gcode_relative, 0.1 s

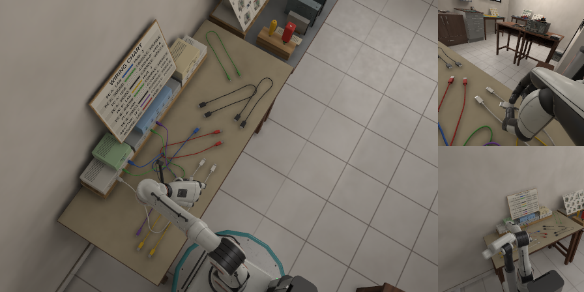R 405 -244 77, 13 -41 -90, -94 -34 2, 2, tips 24 49 155, 26 80 157, 9 64 89, -15 61 79, -31 59 72. Base. Camera 135 172 1973, 13 -31 -94, -85 -52 6

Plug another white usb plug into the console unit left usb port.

G91 G1 X11.6 Y-4.3 Z1.2 A-0.1 B0.0 C3.9 S0.0
